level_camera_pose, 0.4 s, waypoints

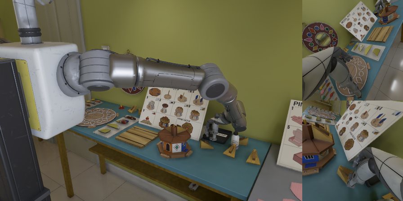R 291 597 1065, -25 97 -7, -24 1 97, 10, tips 17 32 122, 18 69 124, 7 47 80, -11 44 71. L -510 428 1328, 0 100 0, -91 0 -42, 104, tips 9 10 133, 25 -112 135, 6 -113 135, -11 -113 131. Base. Camera 650, -1 33 94, 100 3 0
R573649516475597493476501597010t500500500i500500500m500500500r500500500 L373607582500600500409500458104t500500500i500500500m500500500r500500500 B500500500

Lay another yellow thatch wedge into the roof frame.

R571656516475597494476500597010 L372607582500600500409500458104
